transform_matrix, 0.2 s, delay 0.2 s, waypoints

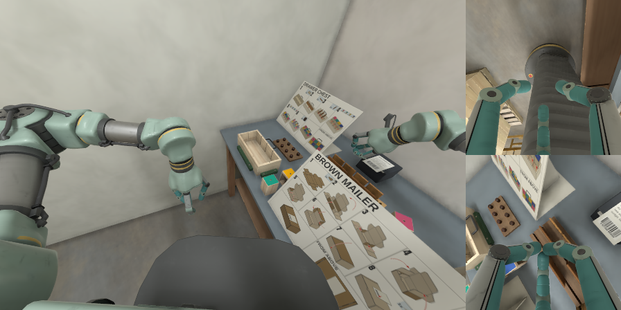R 609 -484 197, 55 10 -83, -59 -66 -47, 4, tips 0 -12 143, 7 4 141, -9 5 142. L 347 145 172, -16 -3 -99, 67 -73 -9, 43, tips 0 30 146, 26 -15 146, -26 -15 146. Base. Head 3 45. Camera 108 3 631, 71 4 -71, 5 -100 0
right matrix: 0.591 -0.589 0.551 0.609 -0.746 -0.659 0.097 -0.484 0.306 -0.468 -0.829 0.197; gripper: 0.004; thumb: 0.000 -0.012 0.143; index: 0.007 0.004 0.141; middle: -0.009 0.005 0.142
left matrix: 0.720 0.675 -0.163 0.347 0.681 -0.732 -0.026 0.145 -0.137 -0.093 -0.986 0.172; gripper: 0.043; thumb: 0.000 0.030 0.146; index: 0.026 -0.015 0.146; middle: -0.026 -0.015 0.146
base: 0.000 0.000 0.000
head: 0.051 0.781

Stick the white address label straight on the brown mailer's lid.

right matrix: 0.424 -0.382 0.821 0.592 -0.634 -0.773 -0.033 -0.592 0.647 -0.507 -0.570 0.162; gripper: 0.024; thumb: 0.000 -0.020 0.147; index: 0.017 0.010 0.146; middle: -0.017 0.010 0.147
left matrix: 0.718 0.678 -0.160 0.348 0.683 -0.730 -0.027 0.146 -0.135 -0.089 -0.987 0.171; gripper: 0.044
head: 0.049 0.781
